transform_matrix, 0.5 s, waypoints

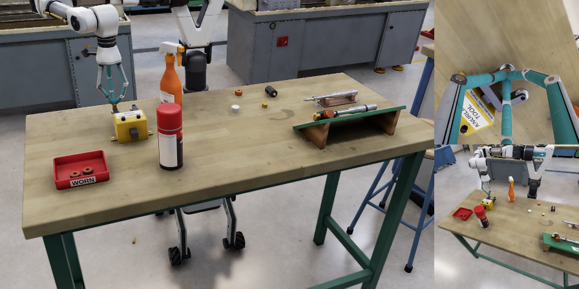R 349 -412 1072, 1 -1 -100, -53 85 -1, 0, tips 0 -5 199, 4 3 198, -5 3 198. Base. Camera 1678 -503 1714, -79 29 -54, 33 94 3
matrix: -0.849 -0.529 0.014 0.349 -0.529 0.849 -0.007 -0.412 -0.008 -0.014 -1.000 1.072; gripper: 0.000; thumb: 0.000 -0.005 0.199; index: 0.004 0.003 0.198; middle: -0.005 0.003 0.198
base: 0.000 0.000 0.000

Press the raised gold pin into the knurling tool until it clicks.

matrix: -0.849 -0.529 0.004 0.350 -0.529 0.849 0.000 -0.411 -0.004 -0.002 -1.000 1.075; gripper: 0.017; thumb: 0.000 -0.018 0.199; index: 0.015 0.009 0.200; middle: -0.015 0.009 0.200
